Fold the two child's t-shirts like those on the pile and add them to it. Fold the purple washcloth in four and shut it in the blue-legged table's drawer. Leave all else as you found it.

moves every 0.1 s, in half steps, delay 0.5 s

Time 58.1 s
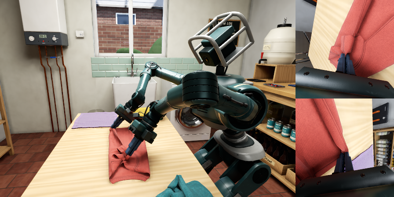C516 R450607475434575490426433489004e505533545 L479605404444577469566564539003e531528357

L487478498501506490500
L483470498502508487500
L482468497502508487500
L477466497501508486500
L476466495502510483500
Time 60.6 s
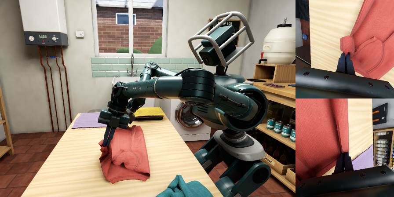C516 R450608475434574490427433488004e505533545 L459593401468593483591535521003e530527360

L523520503500488516500
L522520501499488514500
L520518502500490512500
L518516503499492510500
hold
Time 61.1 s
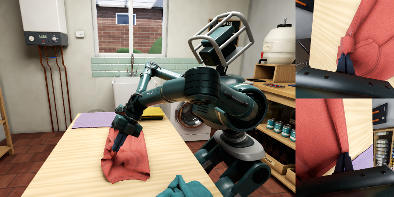C516 R450607475434574490427433489004e505533545 L467600402452584475578554533003e532526358

hold
hold
L500500500
hold
hold
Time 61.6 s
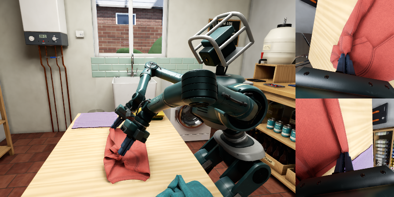C516 R450607475434574490427433489004e505533545 L472604403446579470569562538003e530527359

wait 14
R501500502 L503502501502500499500
R504502502501500497500 L505502501
R505502501 L507504500502500496500
R507500500501500497500 L509504499504500495500
R509500499501500497500 L512504500503500494500
R510500501500500496503 L512504500503500494510
R508500502499500491500 L510502501505500493505
R508500502502500487506 L511500503506502490505
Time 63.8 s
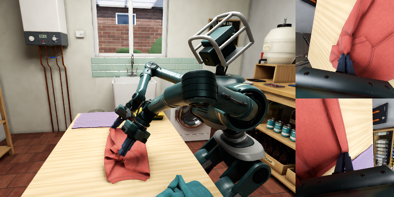C516 R451608475435575490426434488004e505533546 L473605403447580471570561538003e531527358

R510498501503500485500 L513500502507502489500
R510496501503500482506 L512500500509502488507e512496489
R510496501502500480500 L512500500508502486500
R510498501504500479506 L513500502508504486507
R513498502504500479500 L517500502510504485500
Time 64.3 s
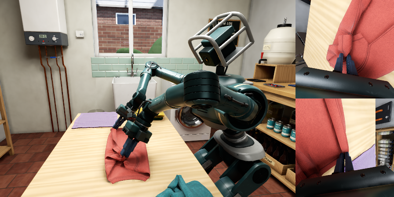C516 R453608475439578490423438488009e505532546 L476605403452584474574554540013e532528356

R515498503503500477500 L521502500509504483500
R519500505503502477500 L524502502507504484500
R522502506504500475500 L528502505507506484503
R525504504504500475500 L533502504508506482500
R527504503504500475503e498498492 L537504504508504482500
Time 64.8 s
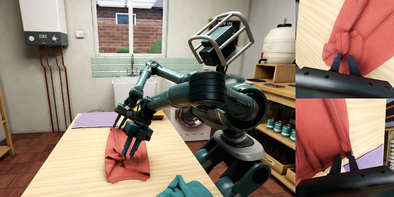C516 R456607476454588493413453486023e506529545 L479605404462591483581541542027e535528352

R528504505505500476500 L537504504506504483500
R526500506505500476500 L537502504506506483500
R525498504502500480500 L532498503505506485500
R522494501501502486500 L529494502505506488503e510494494
R522484501501502490500 L528486500503504489500
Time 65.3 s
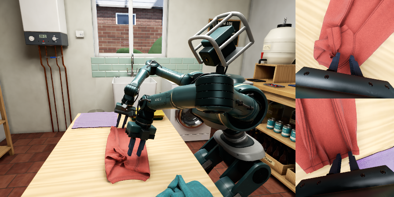C516 R461607477472596495405472485023e505530544 L486606404475596490587527541030e538529350

R521474500502500492503 L527478498503504489500
R518466499501500495500 L526470497502504492500
R515464498501500495503 L524468498502504492500
R515464498501500495500 L522468499502504492500
R514468496501500495500 L517470497500504493500
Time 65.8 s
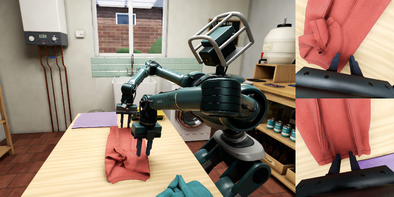C516 R469607478492600498401492485026e505530543 L496605405489599497592511537033e541529347

R512470497500500496500 L515474498501504495500
R511474498500500496500 L512478497502502496500
R504486500 L508486498501500497500
hold
hold
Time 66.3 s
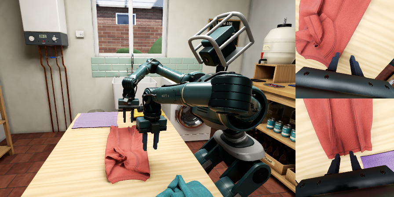C516 R473598477498600500401498485029e507526544 L502597405497600499594503534033e545527344

R500500500
L495502499500502500500
L475502493500506500500
L452500489500510500503
L431502484500516500500e474502519
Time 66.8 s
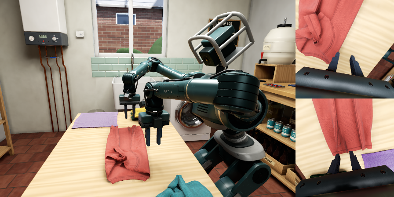C516 R475593477500600500401500485029e507525544 L504593404500600500595500532033e547527343

L421504483500520500505e468500525
L420506486500518500500
L426512487498514501507
L438518489
L457518493
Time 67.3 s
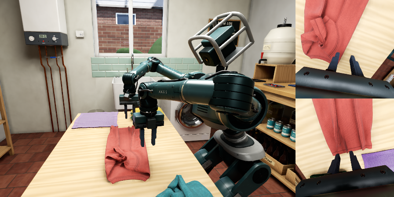C516 R475593477500600500401500485029e507525544 L497593403500600500596500527033e545527344

L477512497501500502500
hold
hold
hold
L502512499
